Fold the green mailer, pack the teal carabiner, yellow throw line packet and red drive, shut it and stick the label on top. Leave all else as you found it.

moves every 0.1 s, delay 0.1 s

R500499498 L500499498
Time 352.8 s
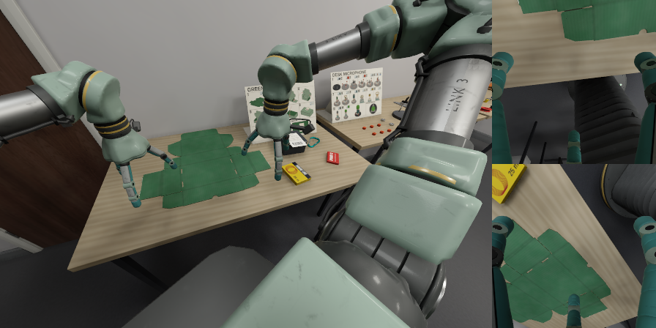C542 R519580349500600500425500434142t500418647i571541647m429541647e582499327 L430584330500600500576500566142t500582647i571459647m429459647e402528265 E459542

hold
hold
hold
R500498499
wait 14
R500496498 L500495498
R500489498e498491501 L500488498e502492502
R500479498e498482501 L500479499e502483502
R500472498e498474502 L500472499e502475502
R500471498e498472503 L500472498e501473502
R500477498e498477504 L500478498e501478502
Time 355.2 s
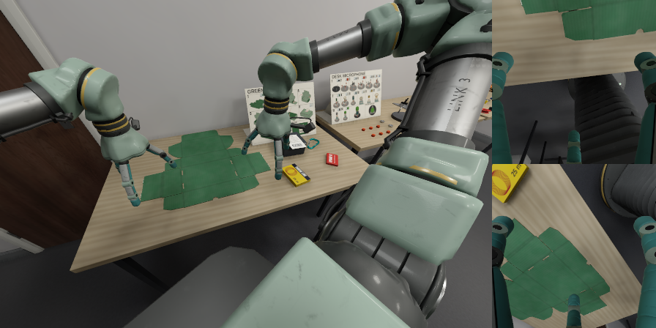C542 R519579349500600500425500434142t500418647i571541647m429541647e583498326 L430583330500600500576500566142t500582647i571459647m429459647e402527265 E459542

L500487498
hold
R500498499
hold
hold
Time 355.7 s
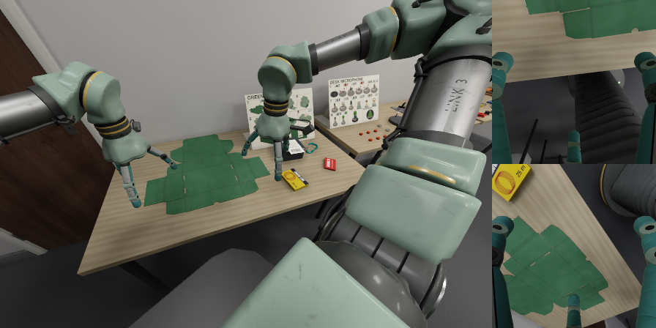C542 R519581349500600500425500434142t500418647i571541647m429541647e582499327 L430585330500600500576500566142t500582647i571459647m429459647e402528265 E459542

hold
Rt500502500i499499500m501499500 L493507487501482499500t500498500i498501500m502501500
Rt500510500i492495500m508495500 L486516477501464498500t500490500i491505500m509505500
Rt500512500i490494500m510494500 L479524467501448497500t500488500i490506500m510506500
Rt500510500i491495500m509495500 L477527462501440497500t500489500i490506500m510506500
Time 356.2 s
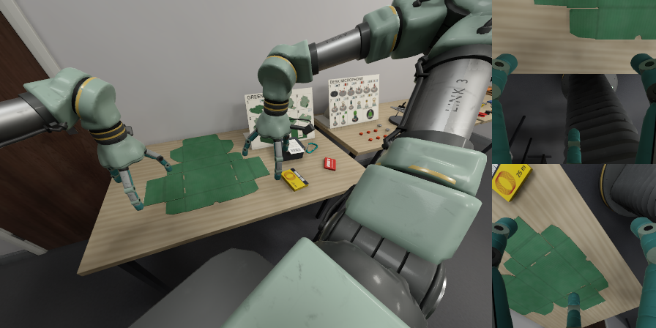C542 R519581349500600500425500434135t500425647i566538647m434538647e582499327 L427587326501600501560499580135t500576647i565462647m435462647e398530263 E459542

Rt500507499i491495499m509495499 L476528460500437497500t500493500i491505500m509505500
Rt500506500i491495500m509495500 L477529460500436497500t500494500i490506500m510506500e464539466
Rt500505500i491495500m509495500 L477529461499436496500t500495500i490506500m510506500
Rt500506500i490494500m510494500 L477529461499436496500t500494500i490505500m510505500
Rt500507500i490494500m510494500 L476529461498436495500t500493500i490506500m510506500
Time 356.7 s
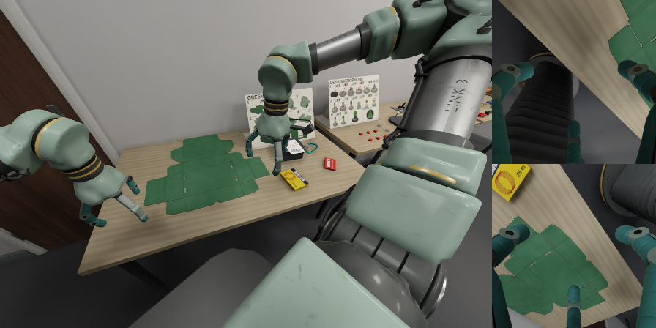C542 R519581349500600500425500434106t500436647i552530647m448530647e583499327 L419599312504600503480498598103t500563647i550471647m450471647e383543250 E459542

Rt500508500i490494500m510494500 L476529461498436495500t500492500i490506500m510506500
Rt500508500i490494498m510494498 L476529460498436495500t500492500i490506497m510506497
Rt500508500i490494494m510494494 L476529460498436495500t500491499i490506492m510506492
Rt500508500i490494490m510494490 L476528460497436494500t500491500i490506489m510506489
Rt500508500i489494488m511494488 L476529461496436493500t500491499i490506489m510506489
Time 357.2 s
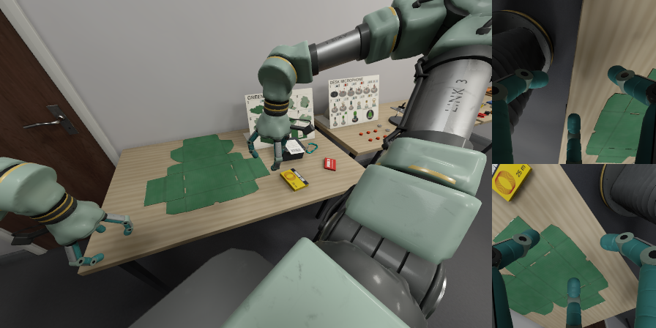C542 R519581349500600500425500434072t500449647i535520643m465520643e583499327 L409611297507600506412503547070t500551646i534480642m466480642e373559233 E459542

Rt500512494i490495492m510495492 L477528462496437493500t500488493i490506493m510506493
Rt500512490i492495495m508495495 L478528463496439493500t500488489i492504496m508504496
Rt500511488i498499498m502499498 L480524467496446494500t500488488i497501499m503501499
Rt500511491i497498499m503498499 L483521471497454495500t500490492i498501499m502501499
Rt500509495i498499500m502499500 L485518475497460495500t500492496i499501500m501501500
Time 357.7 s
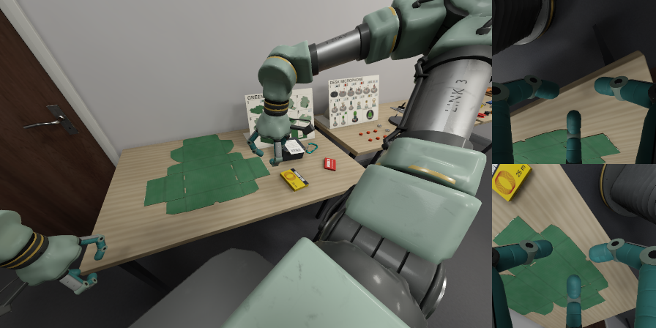C542 R519581349500600500425500434043t500466636i524514632m476514632e583499328 L401622283511599508406513468041t500532635i523486633m477487633e370573215 E459542

Rt500507498 L488515478497466496500t500496501i497502499m503502499
Rt500500502i493496497m507496497 L491510484498476497500t500497501i488507493m512507493
Rt500494502i499500500m501500500 Lt500502500i500500501m500500501
Rt500501500 Lt500497498i501500501m499500501
Rt500504498 L500500499500498500500t500499499i506497503m494497503
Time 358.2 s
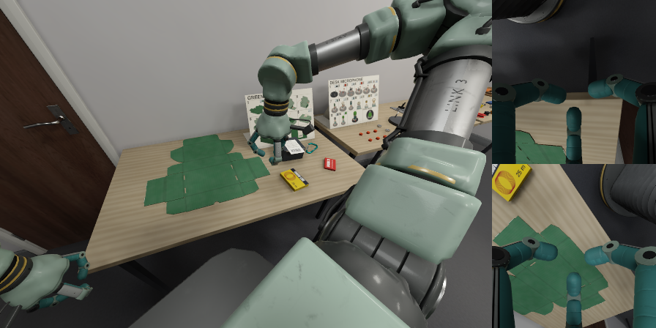C542 R519581349500600500425500434034t500470634i519511631m481511631e583499328 L396627277512599510425515436029t500527633i517490631m483490631e370579204 E459542

Ri502501501m498501501 Lm497498501
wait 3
L501498499
R501497498 L501497498
hold
hold
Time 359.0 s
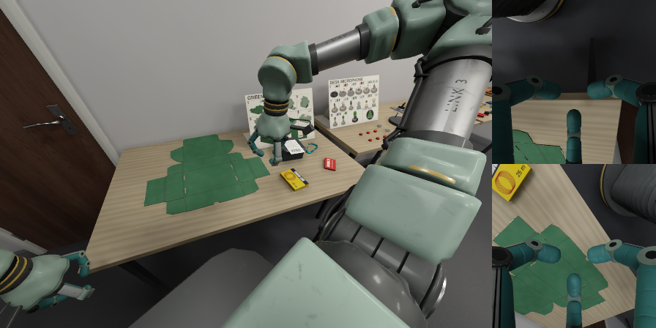C542 R519581349500600500425500434034t500475632i522513633m478513633e583499328 L396627277512599510426515435034t500525633i522488632m479488632e370579204 E459542

hold
R501499498
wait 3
R503499500500501501500
R506500502500503501500
R511502505500505502500
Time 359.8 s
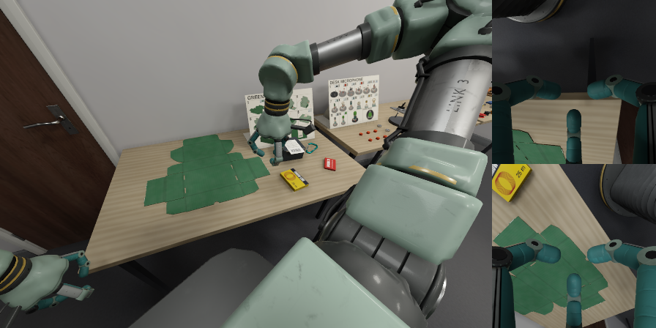C542 R520580349500600500424500435034t500475632i522513633m478513633e583499327 L397627276512599510426515435034t500525633i522488632m479488632e370579204 E459542

R516504507500508503500e519517499
R520507509499510505500e526525499
R523511510499511506500e531534500
R525516511498512507500e533540500
R524523510497513507500e533547501
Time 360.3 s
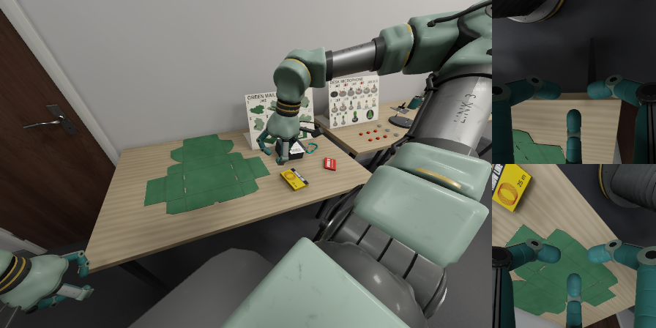C542 R526583352494600499417494444034t500475632i522513633m478513633e592506326 L397627276512599510426515435034t500525633i522488632m479488632e370579204 E459542

R521529508495514508500e531555503
R515535506493513508500e528563506
R507540503492511508500e521569510
R496545500491509508500e511574515
R485548497491507507500e502579519
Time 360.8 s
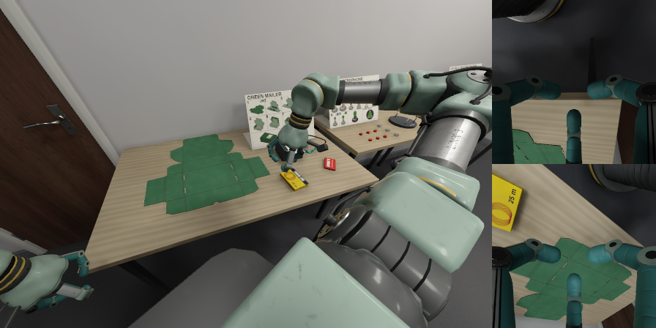C542 R532596356482598493410481460034t500475632i522513633m478513633e604528327 L396627277512599510426515435034t500525633i522488632m479488632e369579204 E459542

R473549494491504506500
R461547491492500505500e478580528
R451543488492497504500e467574530
R441537485494494503500e454567533
R435530483496492501500e445558534
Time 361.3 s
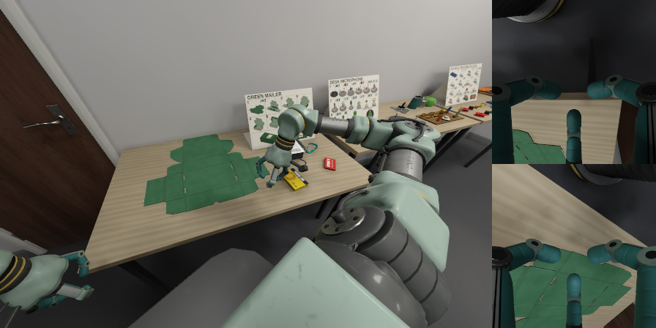C542 R519615353474595481411469466034t500475632i522513633m478513633e601558335 L396627276512599510426515435034t500525633i522488632m479488632e369579204 E459542

R431524482499490500500e437547534
R431517481501489499500e431535533
R433511481503488498500e429525530
R437505481505487497500e429515527
R442501482507488496500e430505524
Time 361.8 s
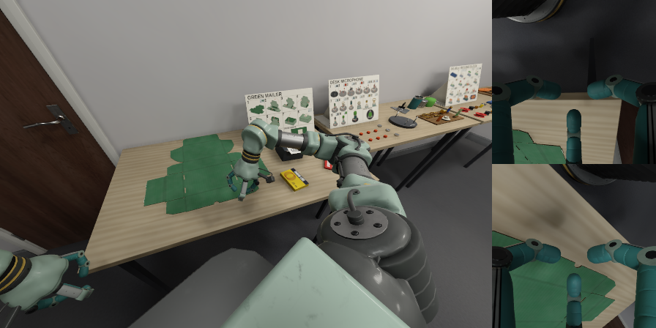C542 R493624346478595477417469454034t500475632i522513633m478513633e578576348 L397627276512599510426515435034t500525633i522488632m479488632e370579204 E459542

R448498484508489496500e435498520
R455496486509490496500e441494516
R462494488509491497500e448492512
R470494490508493497500e457490509
R477494492507494498500
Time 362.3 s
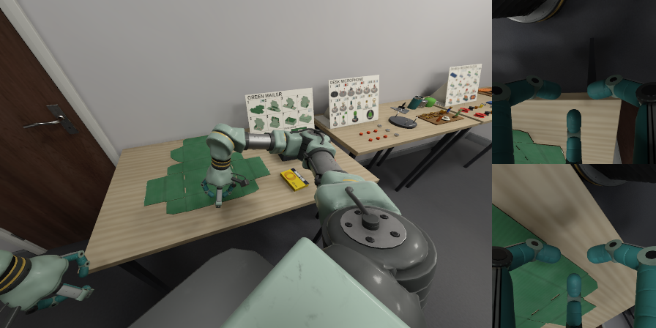C542 R474623341486598484423479440034t500475632i522513633m478513633e554576356 L397627276512599510426515435034t500525633i522488632m479488632e370579204 E459542

R484495494505496498500
R490496496
R495497498502499500500
R499498499
hold
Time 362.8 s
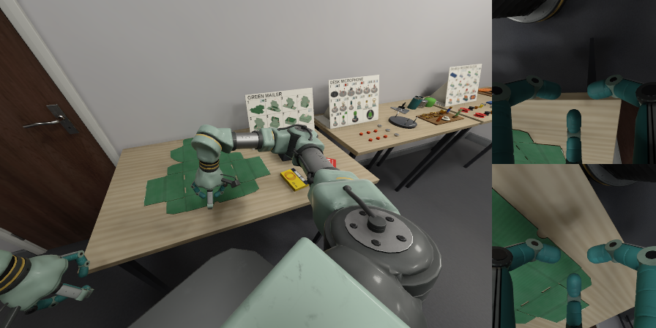C542 R469622339488599490425484435034t500475632i522513633m478513633e544573358 L397627276512599510426515435034t500525633i522488632m479488632e370579204 E459542

hold
hold
hold
B501499497
B506497487
B515493471
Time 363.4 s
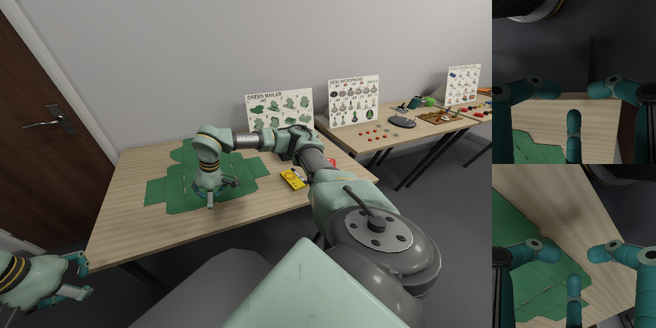C542 R469622339488599490426484435034t500475632i522513633m478513633e544573358 L397627276512599510426515435034t500525633i522488632m479488632e370579204 E459542

B524488454
B530484441
B534481432
B536480427
B536480428
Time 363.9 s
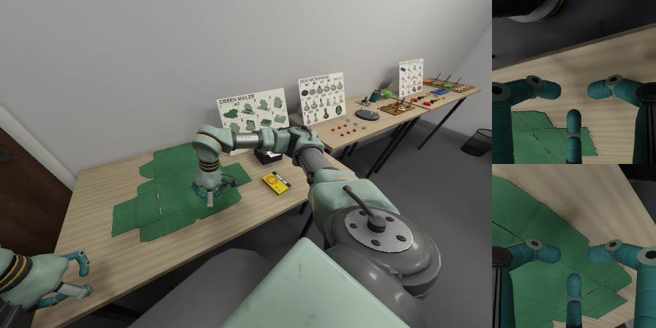C542 R469623340488599490425484435034t500475632i522513633m478513633e542573356 L397627277512599510426516435034t500525633i522488632m479488632e372579199 E459542

B532482434
B527485445
B519489460
B511494478
hold
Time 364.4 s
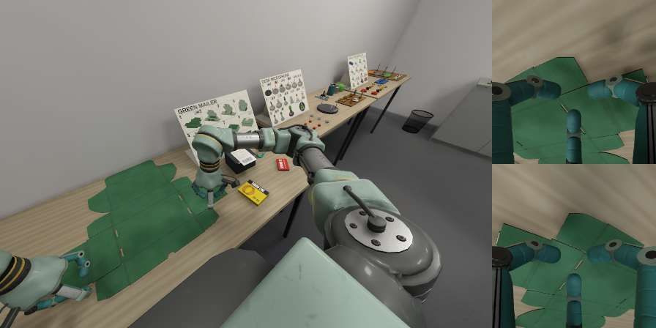C542 R469622338488599489426484435034t500475632i522513633m478513633e544573356 L397627275512599509426515435034t500525633i522488632m479488632e370579200 E459542

hold
hold
hold
hold
hold
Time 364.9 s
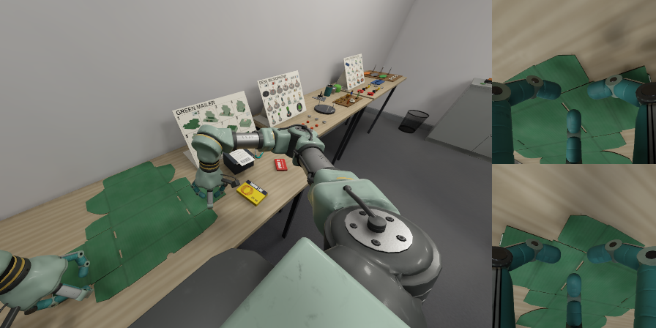C542 R469622339488599490426484435034t500475632i522513633m478513633e544573358 L397627276512599510426515435034t500525633i522488632m479488632e370579204 E459542

hold
hold
hold
hold
hold
